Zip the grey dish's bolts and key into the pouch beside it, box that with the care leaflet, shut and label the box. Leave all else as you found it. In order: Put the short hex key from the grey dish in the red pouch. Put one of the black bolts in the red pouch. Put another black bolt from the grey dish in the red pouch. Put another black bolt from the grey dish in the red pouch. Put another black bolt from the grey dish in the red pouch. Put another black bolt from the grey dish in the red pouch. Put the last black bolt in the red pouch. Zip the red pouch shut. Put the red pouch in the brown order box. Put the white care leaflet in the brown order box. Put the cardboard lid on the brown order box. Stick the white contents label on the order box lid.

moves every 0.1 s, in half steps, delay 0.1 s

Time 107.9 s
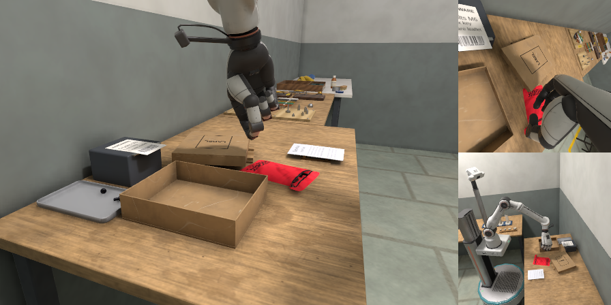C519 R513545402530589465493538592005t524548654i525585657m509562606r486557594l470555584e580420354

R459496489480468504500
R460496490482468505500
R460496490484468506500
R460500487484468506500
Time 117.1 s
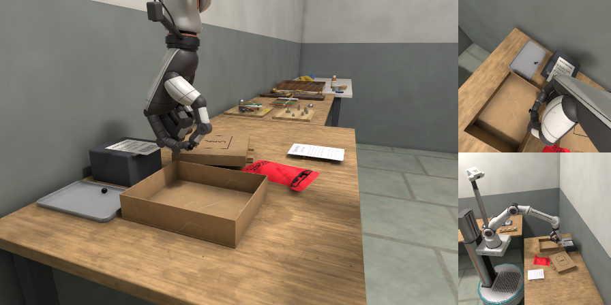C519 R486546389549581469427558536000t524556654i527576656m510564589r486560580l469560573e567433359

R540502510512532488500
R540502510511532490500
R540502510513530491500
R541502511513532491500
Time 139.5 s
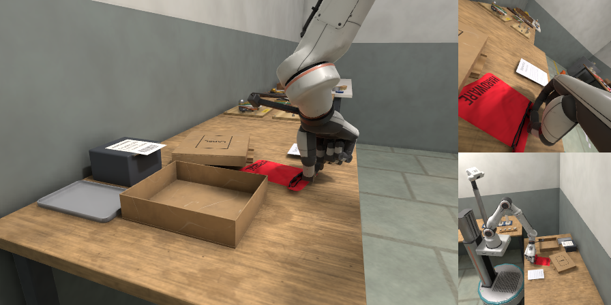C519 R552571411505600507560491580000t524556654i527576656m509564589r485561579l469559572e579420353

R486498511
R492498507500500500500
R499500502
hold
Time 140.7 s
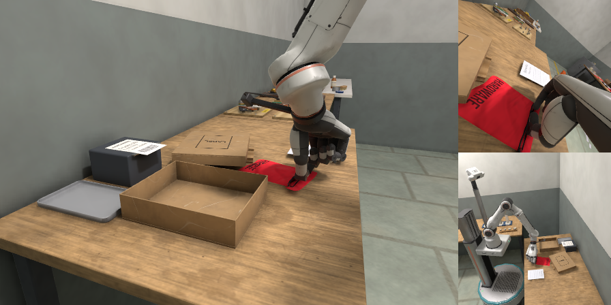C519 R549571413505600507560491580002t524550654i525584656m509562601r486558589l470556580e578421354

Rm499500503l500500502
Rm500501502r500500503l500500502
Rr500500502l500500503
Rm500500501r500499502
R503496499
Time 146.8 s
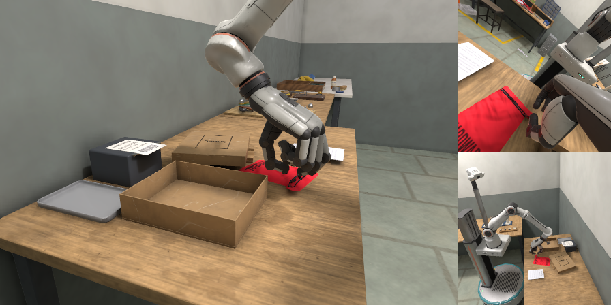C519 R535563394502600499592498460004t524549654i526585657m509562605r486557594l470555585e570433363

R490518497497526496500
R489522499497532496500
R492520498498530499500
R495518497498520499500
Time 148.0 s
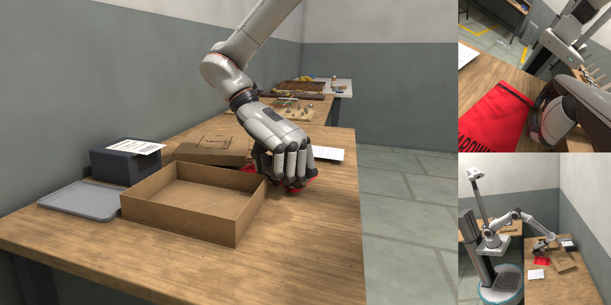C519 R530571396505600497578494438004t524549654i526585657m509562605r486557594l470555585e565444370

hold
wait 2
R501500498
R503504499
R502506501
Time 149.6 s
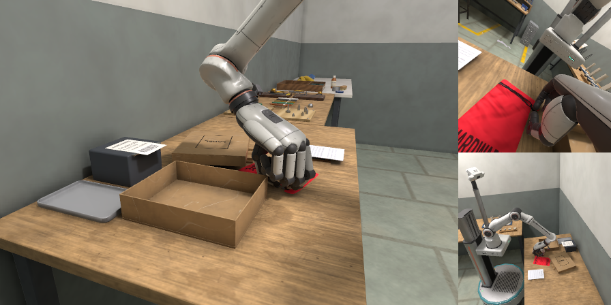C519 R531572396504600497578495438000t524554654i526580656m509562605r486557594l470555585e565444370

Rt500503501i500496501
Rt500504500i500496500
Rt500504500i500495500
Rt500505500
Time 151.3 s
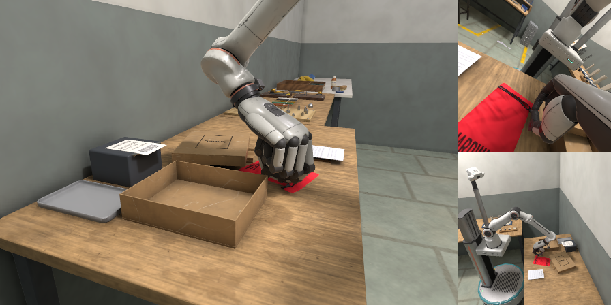C519 R531569396504600497578495438000t524560655i527574656m509562593r486558583l470558574e566442370

R502478501t502509494i502492495m500501496r499501496l500501497
R500456504t502506495i502495496m500501496r500501496l500501497
R501444507500498500500t501503497i500498498m500501496r500501497l499501497
R501442512500494500500t500499499i499501500m500502498r500502499l499501499
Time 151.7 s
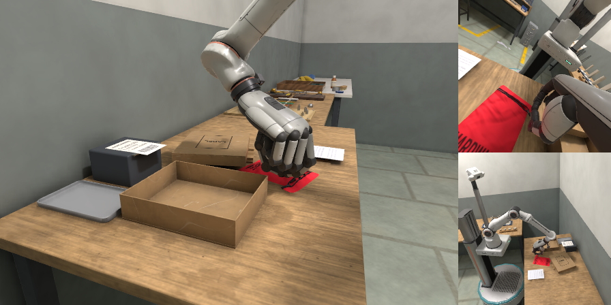C519 R531562397504600497578495438000t524559654i529574656m509563587r486559578l469559571e569438368

R498438517500488500500i499501500m500501503r500502503l500499503
R496434522498484499500m500499507r500500505l502498505
R496432527501480498500m500498507r500499506l502498505
R495434529501478498500t501504498i501497498m500499506r500499505l501499504
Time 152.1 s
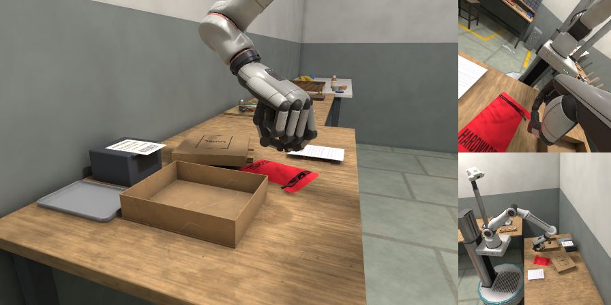C519 R530548401504600497584495446000t524557654i527576656m509563591r486560581l469558573e572433366

R492432531501474498500t502513493i502489493r500499503l501499503
R491436533501472498500t503517490i503485490m500501499r500501499l500501499
R488438534501468498500t502511494i502490494m500500496r499501496l500501497
R487442536501464498500t502506497i502494497m500500496
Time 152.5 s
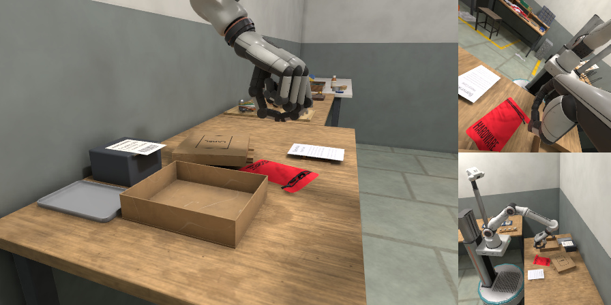C519 R529534409504600498593495464000t523559653i527575655m509563594r486560584l469558576e573431364

R484446537503462499500t501501499i501499500m500501496r499501496l500501497
R484452534503464499500t500497501i497503502m500501496r500501497l500501497
R486458529501468498500t499497501i498502501m500501500r500501500l501500500
R488464525501472498500m500499504r500499503l501499503
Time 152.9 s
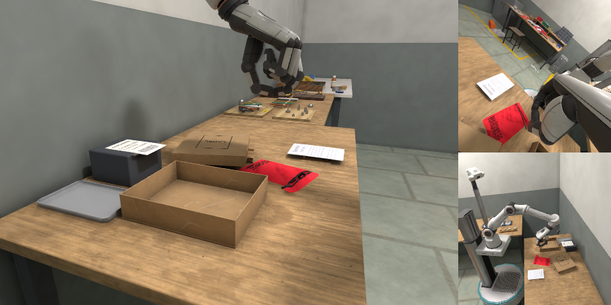C519 R525523416505600499599495491000t524557653i528576656m509564589r486561579l468559572e573430363

R495478515503484499500t501507496i501493496m500499506r500498505l501498505
Rt503517491i503484490m500499504
Rt504522487i504480486m500500499r500500499l501500500
Rt503516491i504485491m500500496r500501496l500501497
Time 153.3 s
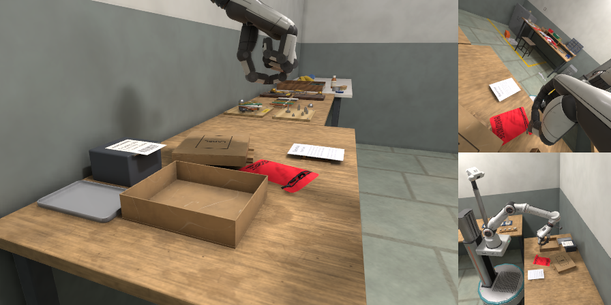C519 R524519419505600500600495501000t524559652i527574654m509563594r486559584l469557576e573429362

Rt503511494i504490494
R502498501500498500500t502506497i503495497m500501496r500501496l500501497
R503500504t501501499i501499499m500501496r500501497l500501497
R505500509500496500500t499496501i495505502m500501496r500501497l500501497
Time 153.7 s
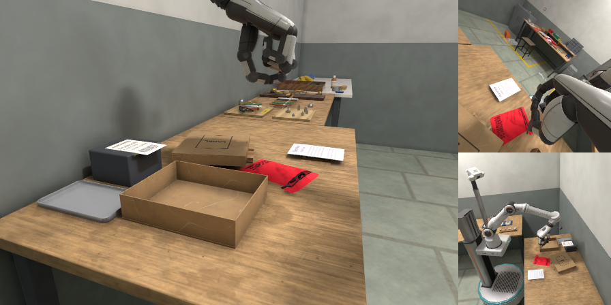C519 R524519419506600500600494502000t525560652i532574654m509564589r486560579l469559572e573429362

R506502514502492501500t499495501i497504502m500501499r500502499l500501500
R508502520503488499500m500499504r500500503l501499503
R510502525503486499500t501507497i501493496m500498508r500498506l501498505
R510504529503484499500t500495501i499504500m499498518r500496515l501496513
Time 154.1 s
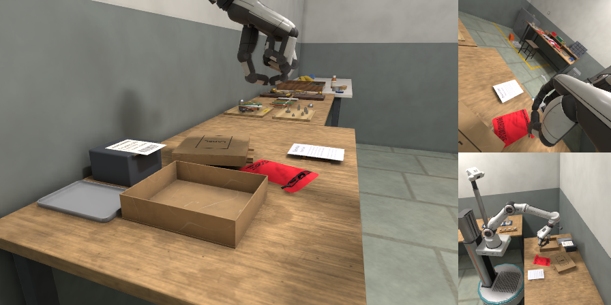C519 R525520423506600502599494509000t524555652i528578656m509564589r486561580l468559572e574429362

R510504534504480497500t501504497i500495496m499499512r500497510l501498509
R510504538504476497500t501501499i499498498m500501498r499501498l501501499
R511506543504474497500t502511495i501490494m500500495r500500496l502501496
R510506545504474495500t502513494i502489494m500500496r499500496l502501497
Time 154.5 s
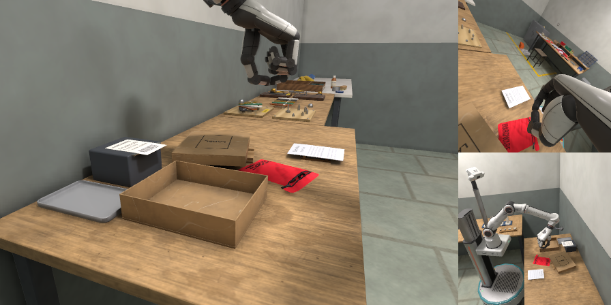C519 R527521431507600504597492524000t524557651i528575653m509562598r486558587l469557579e575428363

R509506546503470495500t501508496i501493496m500500496r500501496l501501497
R508504548503466495500t501502499i499498499r500501496l500501497
R506504552505464494500t500497501i496503501m501500496r500501496l500501497
R504506551505462494500t499493503i497506503m500501496r499501496l500501497
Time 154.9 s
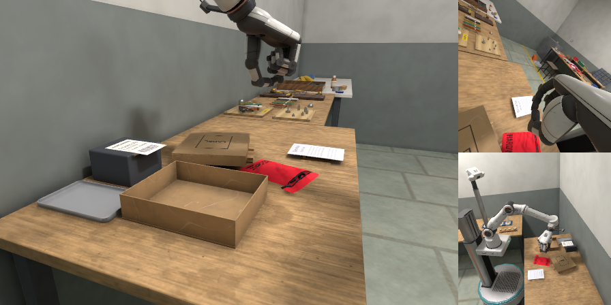C519 R529523442510599507588487547000t525559651i529575653m509562593r486559583l470558575e576427363

R501508549503460493500m500501497r499502498l500501498
R499508548502458492500t500499501i500500501m500501501r500501501l501500501
R497508547503456490500t502511495i502489494m500500504r500500503l501499503
R494508544503454490500t504521489i504481488m500500503r500500502l501499502
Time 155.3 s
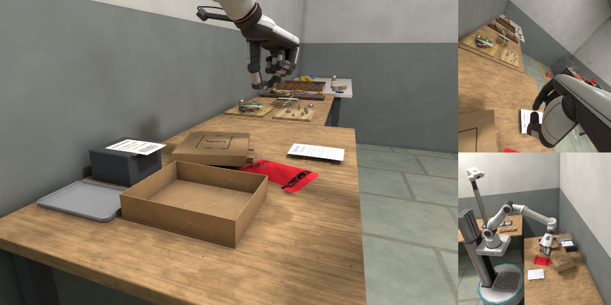C519 R529525454514598512568482571000t524554653i528578655m509563591r486560581l469559574e579425364

R490512540501452489500t503519490i503483489m500500499r500501499l500500499
R488514534501450489500t502514493i502488493m500501496r500501496l500501497
R486516529499448488500t501509496i502493497
R484516524499448488500t501504498i502497499m500501496r500501497l500501497
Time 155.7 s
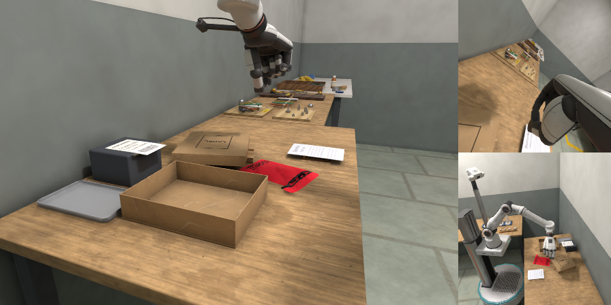C519 R527529463518597516535478591000t525559651i528574653m509564590r486560580l469559573e581424365

R481520516499446488500t500499500i499502501m500501496r500501497l500501497
R480522508499446488500t499494502i498506503m500501496r500501497
R481524502497446488500t499493502i498506503m500499500r499501500l500500501
R481526493497444488500t500498500i500502500m500498505r500499504l501498504
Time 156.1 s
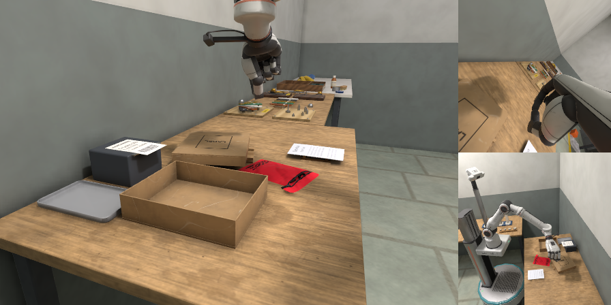C519 R522534466521595522494479598000t524555652i527578655m509565586r486561577l468560570e584422365

R483528485496446489500t502510495i502490494m500498508r500498506l501498505
R484528479494446490500t504520489i504481488m500499505r500499504
R486530473493446492500t503520490i503482490m500501500r500501500l501500500
R488528465492448494500t502513493i502489494m500501496r500501496l500501497
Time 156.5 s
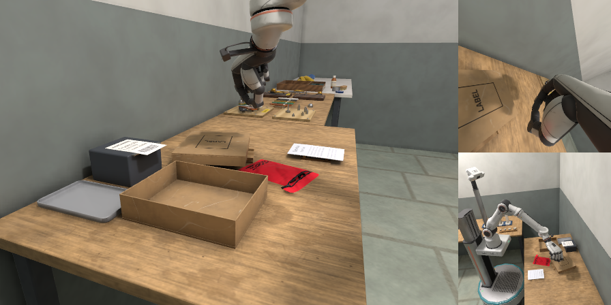C519 R518540464520594526453486587000t524558651i527574652m509563593r486560582l469558575e588420365

R490528460492450494500t502508496i502493497
R495528455491452496500t501504498i501498499m500501496r499501497l500501497
R500526449490454497500t500499500i500502501m500501496r499501497l500501497
R503524444490454497500t500494502i499506503m500501496r499501497
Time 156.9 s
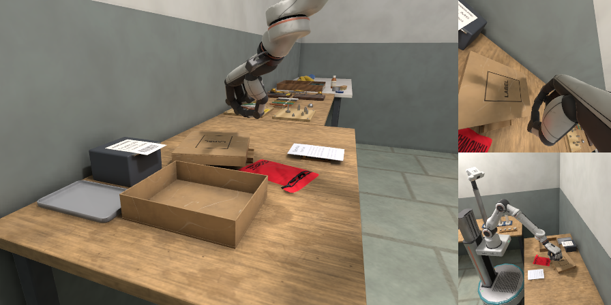C519 R516547455515595527424494564000t525558651i528574653m509564588r486561578l468559571e591418365

R506522441487456498500t499493502i499506503m500500501r500501500l500500501
R511522436487458498500t500498501i500501501m500498506r500499505l501499505
R515520436487460500500t502511495i502490495m500498508r500498506l502498506
R520520436487462500500t503521490i503481489m500499505r500499504l501499504
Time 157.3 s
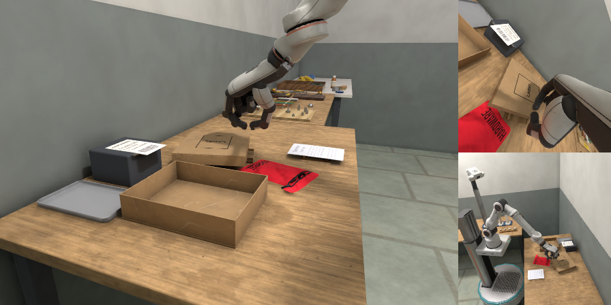C519 R516551442509597525407499536000t524553653i527579655m509563590r486561580l468559573e595416365

R522518435487464500500t503520489i503482489m500501500r500501500l501500500
R522514435487466500500t502514493i502487493m500501496r500501496l500501497
R525512434487468500500t502509495i502493496l500501497
R528510436485468499500t501504498i501497499m500501496r500501497l500501497
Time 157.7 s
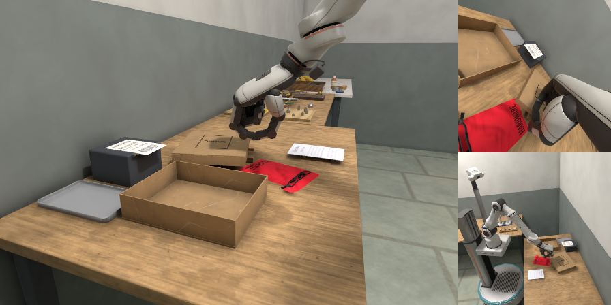C519 R520555427503598518400501509000t524558651i527574653m509564590r486561580l469559573e598414364

R529506441487470500500t501499500i501502501m500501496r500501497l500501497
R527506444487474500500t500494502i499506503m500501496r500501497
R526504446488476501500t500494502i499506503m500500501r500501500l500500501
R528502451489478499500t500498500i500502500m500498506r500499504l501499504
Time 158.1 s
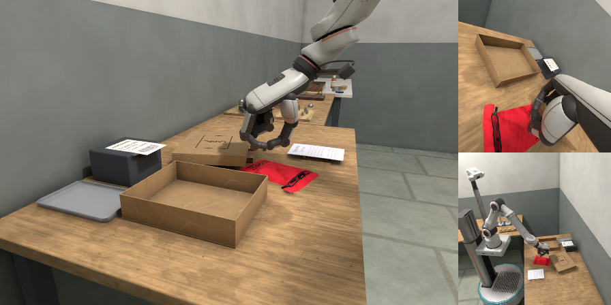C519 R525557414500600510401501488000t525555652i527578655m509565585r486561577l468560569e600413364

R525498457489480499500t501510495i502490494m500498508r500498506l501498506
R524500460489482499500t503520489i504481488m500499505l501499504
R521500466491486500500t503520490i503482490m500501500r499500500l501500500
R518498471493488501500t502513493i502489494m500501496r499501496l500501497
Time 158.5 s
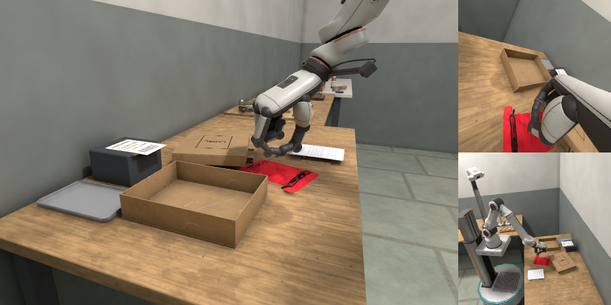C519 R530557404498600503404499473000t524558651i527574652m509563593r486560583l469558575e602413364

R516498476493490501500t502509496i502493497
R512498484496492500500t501504498i501498499m500501496r500501497l500501497
R508498488t500499500i500502501m500501496r500501497l500501497
R503498493498498499500t500494502i499506503m500501496r500501497
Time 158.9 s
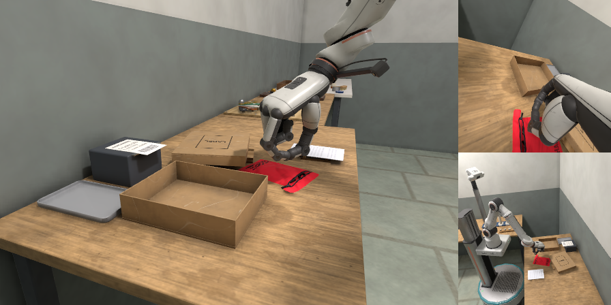C519 R533557399497600500406498466000t525558651i528574653m509565588r486561578l468560571e603412364

Rt500493502i499506503m500500501r500501500l501500501
Rt500497501i499503502m500498506r500499504l502498504
Rt501509496i501491496m500498508r500498507l502498506
Rt502520491i503482490r500499504
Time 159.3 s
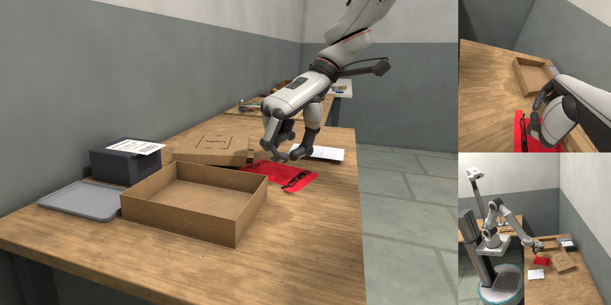C519 R533557399498600499406498466000t524553653i527580656m509564590r486561580l469559572e602412364

Rt503521489i504480488m500500501r500500501l500500501
R501514498t502513493i503488492m500500501r500500501l500500501
R499532497t501500499i501500499m500498505r500499503l500499502
R497544496t500488503i499512503m500497507r500497510l501498507
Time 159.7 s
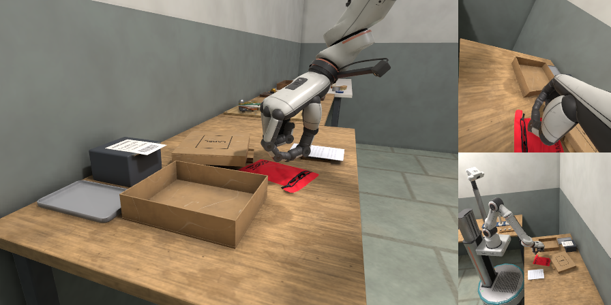C519 R533559399498600499406498466000t525559650i527574653m509563593r486560583l469558575e601414366

R497546496t499485504i498515504m500497507l500499504
R499540497t499488504m500498505r500499507
R499530497501500503500t499495502i499504502m499502506l501500502
R501522498t500500501l501500502
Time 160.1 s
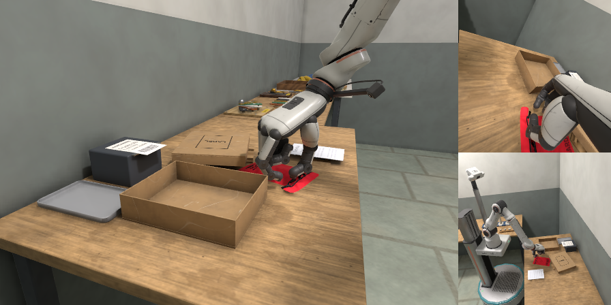C519 R532569398498600499406498466007t524546654i525589657m509559602r486557593l469557580e596419371

R503516499i500498500l501500502
R503510499l500500502
Rt500501500i500498499
R501500498t501502500i500498500l500499502
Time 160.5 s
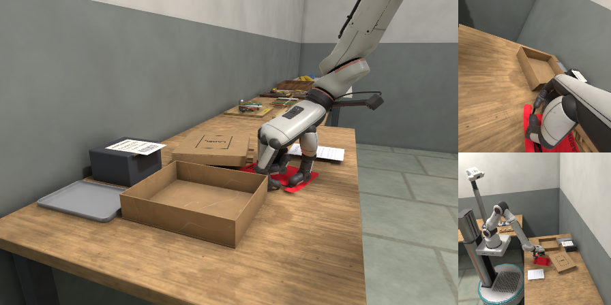C519 R532572398497600499406497466007t524546655i525588657m509562605r486557594l469556583e595420372

Ri500497500
Rt501502500l501499501
Ri500497500
Rt500504500i500494500
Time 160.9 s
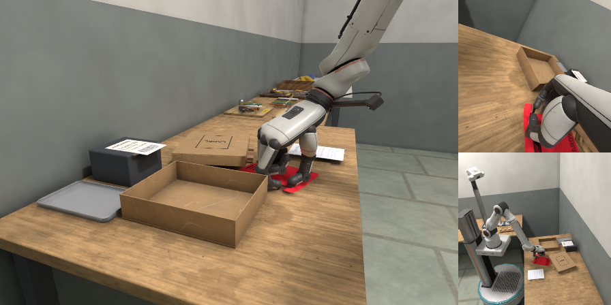C519 R532572398497600499406497466004t525548654i525586657m509562605r486557594l470555585e595420372

hold
Ri501495500
Rt500503500i501495500
Rt500503500i501495500
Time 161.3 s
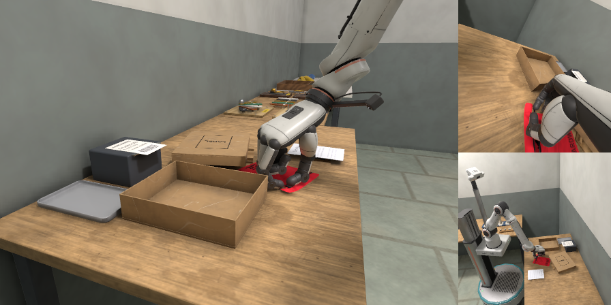C519 R532572398497600499406497466000t524551655i526580657m509562605r486557594l470555585e595420372

Rt500504500i500495500
Rt500504500i500495500
Rt500504500i500495499
Rt500504500i501495499
